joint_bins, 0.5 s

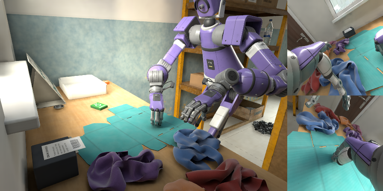R joints 75 -2 -53 65 38 -58 -8, 560 145 756, 2 3 -100, 58 82 3, 0, tips 13 47 122, 21 48 124, 4 49 124, -13 51 122. L joints 32 53 -10 115 20 -53 47, 542 329 838, 33 -3 -94, -93 -18 -32, 96, tips 15 35 108, 21 -129 107, 4 -130 108, -12 -130 105. Torso joints 385. Base. Camera 1047 738 1155, -53 -78 -33, -83 55 2

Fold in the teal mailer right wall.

128 128 128 128 128 128 128 0 128 128 128 128 128 128 128 128 128 128 128 128 169 124 102 117 155 84 110 255 128 117 136 128 140 138 128 140 137 128 140 138 128 128 128 128
